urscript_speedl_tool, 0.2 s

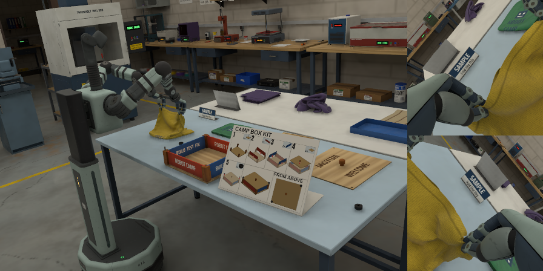R -217 655 2272, -8 100 6, 61 0 79, 0, tips 13 32 105, 17 41 105, 5 40 106, -11 38 103. L -346 656 2418, 5 99 -10, -88 0 -48, 0, tips 12 -32 105, 20 -40 105, 2 -41 106, -10 -38 102. Base. Camera 1613, -3 34 94, 99 10 0

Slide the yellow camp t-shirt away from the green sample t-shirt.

speedl(in_tool([-0.019, 0.001, -0.027, 0.00, 0.00, 0.00]), a=5) # right
rq_move(255) # right
set_thumb([0.000, 0.000, 0.000]) # right
set_index([0.000, 0.000, 0.000]) # right
set_middle([0.000, 0.000, 0.000]) # right
set_ring([0.000, 0.000, 0.000]) # right
speedl(in_tool([-0.017, -0.001, -0.026, -0.02, -0.01, 0.00]), a=5) # left
rq_move(255) # left
set_thumb([0.000, 0.000, 0.000]) # left
set_index([0.000, 0.000, 0.000]) # left
set_middle([0.000, 0.000, 0.000]) # left
set_ring([0.000, 0.000, 0.000]) # left
set_base([0.000, 0.000, 0.00])
